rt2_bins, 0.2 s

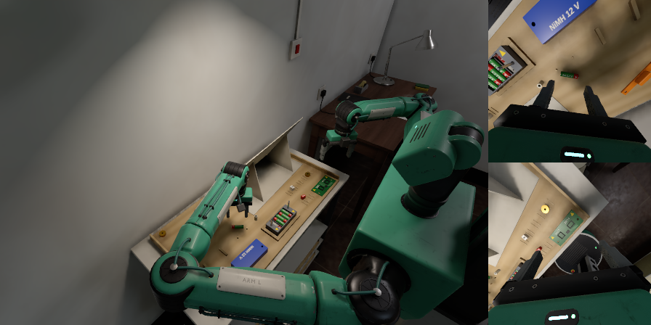R 355 -330 196, 1 0 -100, -69 -73 -1, 110. L 534 118 111, 0 0 -100, 77 63 0, 57. Camera 137 567 882, 47 -59 -65, -79 -62 -1

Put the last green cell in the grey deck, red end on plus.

0 128 128 128 128 128 128 0 128 128 124 128 128 128 122
